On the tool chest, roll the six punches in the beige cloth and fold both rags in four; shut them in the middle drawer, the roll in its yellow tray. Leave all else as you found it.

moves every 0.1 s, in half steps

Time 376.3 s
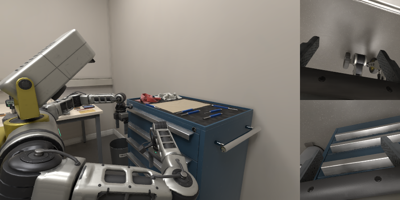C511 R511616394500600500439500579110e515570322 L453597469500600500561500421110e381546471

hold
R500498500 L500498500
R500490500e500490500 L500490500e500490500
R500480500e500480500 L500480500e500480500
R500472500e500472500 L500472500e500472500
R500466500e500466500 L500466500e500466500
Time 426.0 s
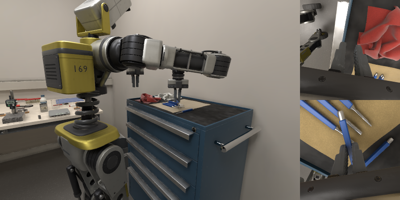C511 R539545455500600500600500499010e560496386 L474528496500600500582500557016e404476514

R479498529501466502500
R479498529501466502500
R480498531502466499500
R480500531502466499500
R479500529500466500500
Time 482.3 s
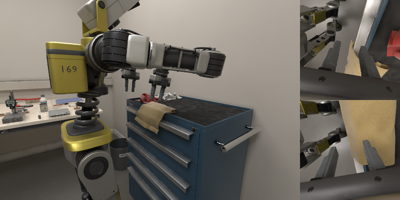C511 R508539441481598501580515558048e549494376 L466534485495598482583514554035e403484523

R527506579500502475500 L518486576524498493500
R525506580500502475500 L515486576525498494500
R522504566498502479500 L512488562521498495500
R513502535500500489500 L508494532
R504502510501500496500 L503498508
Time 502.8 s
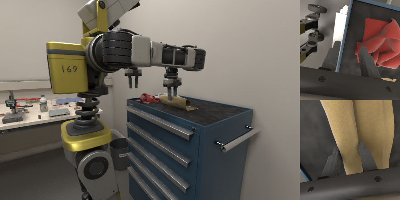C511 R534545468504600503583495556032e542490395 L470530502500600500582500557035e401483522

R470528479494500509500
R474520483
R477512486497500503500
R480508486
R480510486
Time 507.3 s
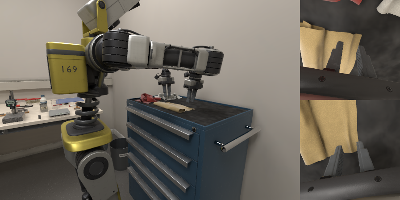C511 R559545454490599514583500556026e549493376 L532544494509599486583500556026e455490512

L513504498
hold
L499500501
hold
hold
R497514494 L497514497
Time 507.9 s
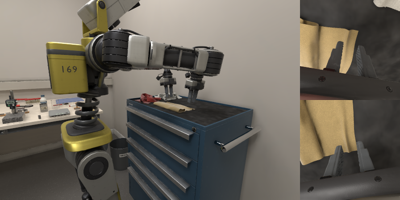C511 R560545454490599514583500556026e549493376 L533545494510599486582500557026e456490511

R494528492 L496530493
R493538490 L494538492
R494534492 L494534494
R497524494 L496524496
R500516497 L499514499
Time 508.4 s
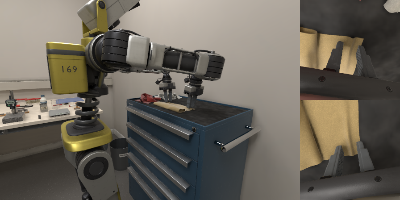C511 R559553452490599514583500556026e549497374 L532553493510599486582500557026e456494511

R500510500 L500510500
R500508500 L500510500
R500506500
hold
hold
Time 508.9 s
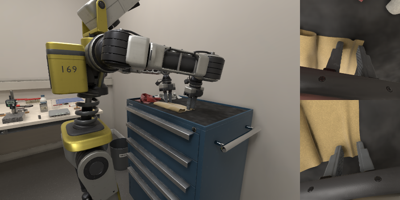C511 R559555452491599514583500556026e549498374 L532555493510599486582499557026e455495511

R500504500500500500497 L500502500500500500497
R500504500500500500496
R499504499500500500497 L500502500500500500497
hold
R500504500500500500497 L500502500499500501497
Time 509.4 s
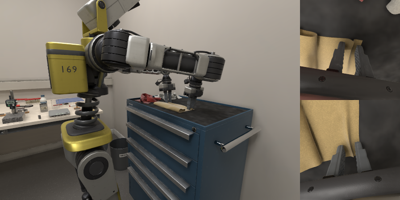C511 R559555452491599515583499556020e549498374 L532555492510599486583499557020e455495511

hold
R500504500499500501497 L500502500500500500497
hold
R500504500500500500497 L500502500500500500497
hold
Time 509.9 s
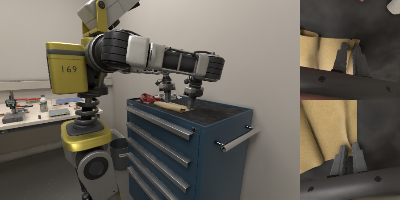C511 R559555452491599514583500556011e549498374 L532555492510599486583500556011e455495511

R500504500500500500497 L500502500500500500497
hold
R500504500500500500497 L501502501500500500497
hold
hold
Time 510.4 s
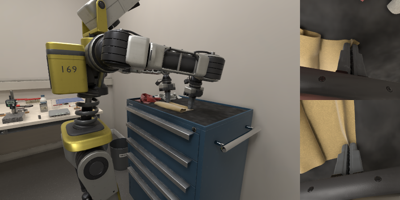C511 R558555452491598515583499556002e549498374 L532554492510599486583500556002e455495511

R500504497
L499504501
R499504499499500501500 L497504500
R497504497
L499504499
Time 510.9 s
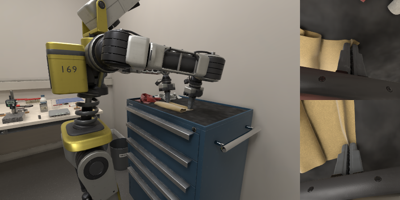C511 R558555452490598515583500556002e549498373 L531555492510598486583500556002e455495512

hold
R499504499 L497504500
R497504497 L497504500
hold
R497504497 L497504497
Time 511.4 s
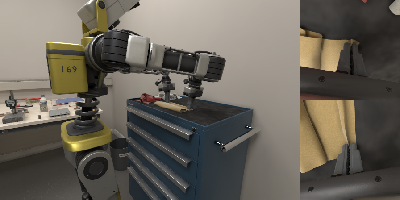C511 R558555452490598515583500556002e550498373 L531555492510598486583500556002e455495512

hold
hold
R497504497 L497504500
L496504499
hold
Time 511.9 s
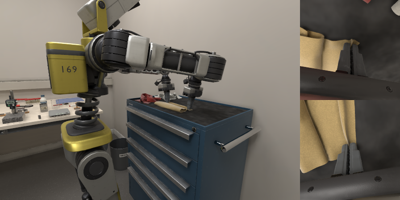C511 R557555451490598515583500556002e550498373 L530555491510598486583500556002e454495512

R499504496 L499504499
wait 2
R500504500
hold
R499502499 L499502499
R497490497 L496490499
R496476496 L493476496500500500500
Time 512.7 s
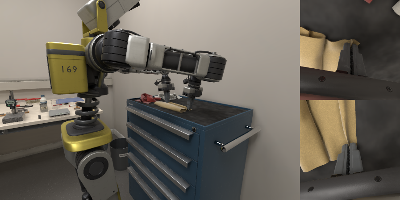C511 R557554451490598514583500556002e550498372 L530554491510599486583500556002e454494512

R494466494503500497500 L491466494501500496500
R490464493504500493500 L489464492504498493500
R484466490506502491500 L486466489506498491500
R480468486507502490500 L481468488507498490500
R477470483510502487500 L477470483510498487500
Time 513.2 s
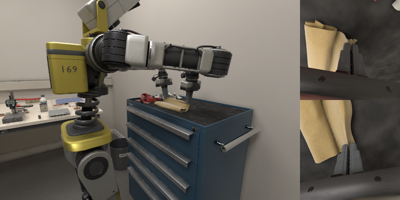C511 R553545449496598519583493555002e551494366 L526545489516598490582492557002e448490516

R474474481511504486500 L473474482511496486500
R470482479511504486500 L470482479510496487500
R467488479508502486500 L468486478508496486500e468486513
R467494477508502486500 L466492478510498484500
R467496477511504486500 L466498478511498486500
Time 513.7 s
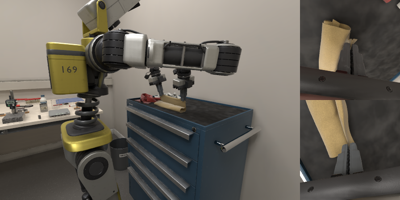C511 R545540443511595528582476551002e552492357 L518540483530595500577475558002e439487520

R468504478511504486500 L470506479511496486500
R471514481508504486500 L471512481511496486500
R477520483508504486500 L474520483510498487500
R480524486508502486500 L480524486510498487500
R484524490510502487500 L486524489508496486500
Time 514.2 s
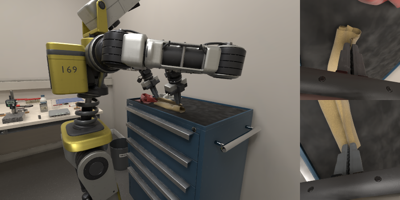C511 R538544438525590536579460546002e551495351 L511544478543590510571459557002e435489521

R489524492508502489500 L489522492508496489500
R490520493507502490500 L487520493506498491500
R489516492504502493500 L490516493504500493500
L493508496504500496500
R497502497501500499500
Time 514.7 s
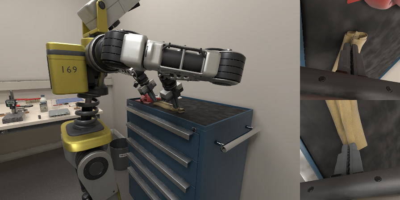C511 R535548436532586540577451542002e551499350 L508548476550585516567451556002e433493521

hold
hold
R494508494 L493508496
R489512492 L489512492
R491510494 L490510493
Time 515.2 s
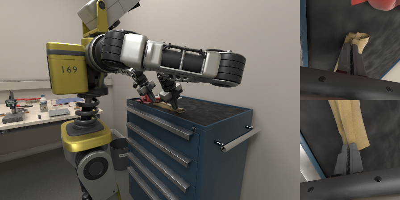C511 R534550435532585541577451542002e551500349 L507550475550585516567450556002e433494521

hold
R500500500
hold
hold
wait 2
R500500500500500500523 L500500500500500500523
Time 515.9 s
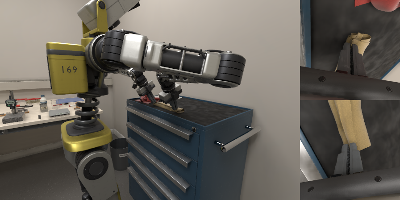C511 R533550435532585541577451542002e550500349 L507550475550585516567451556002e433494521

hold
hold
hold
R499498499 L500498500
R494490492 L491488497
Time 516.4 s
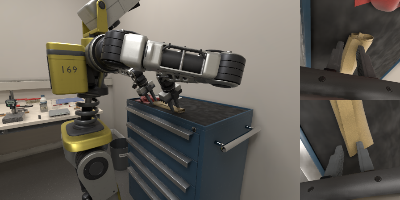C511 R533550435532585541577451542025e550500349 L506550475550585516567451556025e433494521

R488478486 L482478496
R487472482 L476472493
R487472482497500500500 L474472495
R498476487489500506500 L469472512499500513500
R513480496479498510500 L462472530498500526500
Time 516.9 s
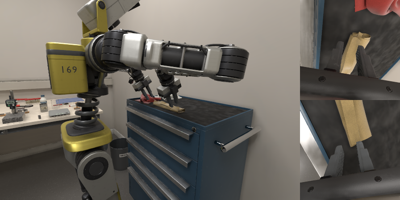C511 R531543431530588536578455544025e551496348 L499542476545588516570455556025e429490522

R520482500473498513500 L458470540498502531500
R521482498472498515500 L457470539496502533500e468462505
R520482497472498515500 L457470539498502534500
R517482497475496515500 L458472538498502531500
R510488498483498509500 L472482523498502520500
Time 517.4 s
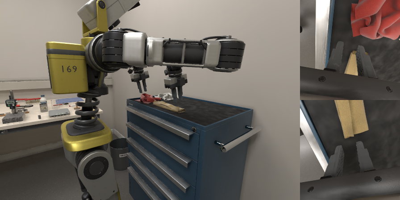C511 R536538430517598514581478555025e552490354 L488534486518598512580478555025e421482523

L489492509
R501500499499500501500
R501500499
hold
R499500504500500500540 L499500501
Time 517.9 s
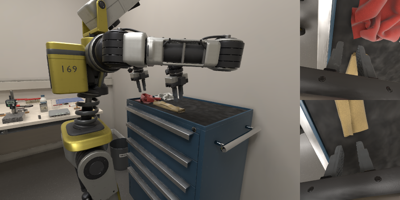C511 R537538430516598513581480555025e552489355 L487534487517598512581479555025e420481523

R488506527497500503540 L485498516500500503500
R475512554493500507540 L468494533497500506500
R469514570490500510511 L460492542494500506500
R469514573492502511500 L460492542494500506500
R469514570493502510500 L460492539496500507500
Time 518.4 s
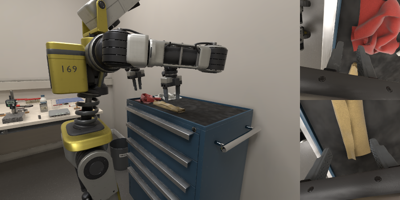C511 R530541446508600506583490555072e550491373 L478532496512599509582485556025e409482523

R469514570493500510500 L458492540496500507500
R469514570492500511500 L457492542496500507500
R471516567493500510500 L461492540494500506500
R481534543496500507500 L476494524
R493554516 L492498509
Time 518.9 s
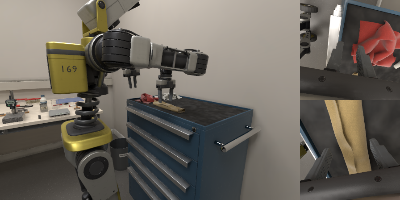C511 R523548461500600499583501556072e543494392 L469530505508600505582491556025e396483521

R501552501 L500500500501500501500
R501536499
R500516500
hold
hold
R500500500500500500496
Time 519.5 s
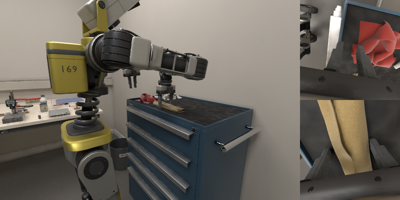C511 R523554461500600500583500556072e543498391 L469530504507600506582491556025e396483521

R500500500
hold
R500500500500500500496
hold
R500500500500500500496
